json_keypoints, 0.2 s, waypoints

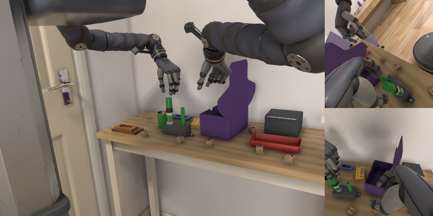R 496 47 230, 0 51 -86, 100 1 0, 19, tips 15 23 124, 16 70 125, 6 44 74, -10 41 66, -22 39 59. L 522 253 186, 0 0 -100, 16 99 0, 46, tips 15 -16 124, 24 -77 125, 6 -77 125, -10 -40 66, -21 -39 60. Base. Camera -193 -458 389, 67 70 -26, 71 -70 -7
{"right": {"points": [496.0, -14.2, 333.4, 476.4, 47.2, 230.3, 515.2, 47.6, 230.5], "thumb": [15.2, 23.0, 124.2], "index": [15.7, 69.7, 125.0], "middle": [5.8, 44.0, 74.4], "ring": [-9.6, 40.6, 65.9], "little": [-21.6, 39.2, 59.5]}, "left": {"points": [522.2, 253.0, 306.3, 527.2, 285.2, 186.2, 516.6, 220.2, 186.4], "thumb": [15.0, -16.4, 124.2], "index": [23.8, -77.3, 125.2], "middle": [6.4, -77.3, 125.1], "ring": [-9.6, -40.1, 66.1], "little": [-21.4, -39.0, 59.8]}, "base": [0.0, 0.0, 0.000]}

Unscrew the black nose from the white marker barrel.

{"right": {"points": [495.8, -14.5, 333.5, 476.2, 47.0, 230.5, 515.0, 47.4, 230.7], "thumb": [15.3, 23.1, 124.2], "index": [15.7, 69.8, 125.0], "middle": [5.7, 43.9, 74.5], "ring": [-9.7, 40.6, 66.0], "little": [-21.3, 39.2, 58.8]}, "left": {"points": [522.2, 252.0, 287.1, 537.1, 281.3, 167.1, 506.7, 222.4, 167.2], "thumb": [15.1, -16.2, 124.2], "middle": [6.6, -77.9, 125.1], "ring": [-9.7, -40.9, 66.1], "little": [-21.2, -39.7, 59.5]}, "base": [-0.2, 0.0, 0.000]}
